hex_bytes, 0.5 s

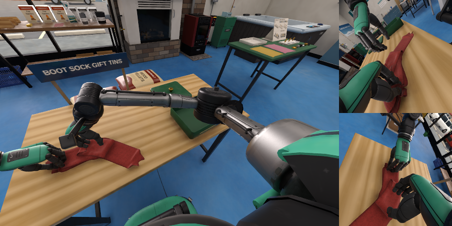R -264 394 201, 12 99 3, -99 12 -3, 40, tips 15 19 124, 21 74 126, 4 74 126, -12 75 122, -27 77 110. L -398 468 150, 16 98 12, -80 19 -56, 1, tips 14 -36 125, 22 -51 126, 4 -52 126, -13 -47 122, -27 -49 109. Base. Camera 486, 4 73 68, 100 -5 0

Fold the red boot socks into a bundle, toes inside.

89E3318B0660846B9B958800800800800800800800800800800800800800800800800800800800800800FFF800800800800800800800800800800800800800800800800800800
